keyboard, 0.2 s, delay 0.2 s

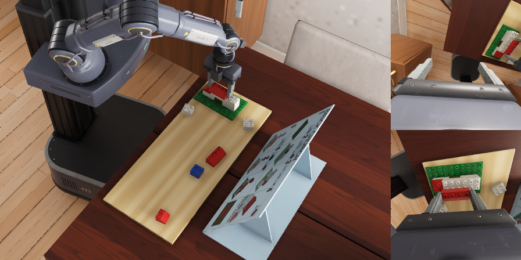R 116 1304 1127, -1 100 0, 81 1 -59, 63. L 190 1145 1365, 0 100 0, -36 0 -93, 110. Base. Camera 1391, 2 81 59, 100 -3 0

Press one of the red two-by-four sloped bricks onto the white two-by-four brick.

R> d1 f4 x9
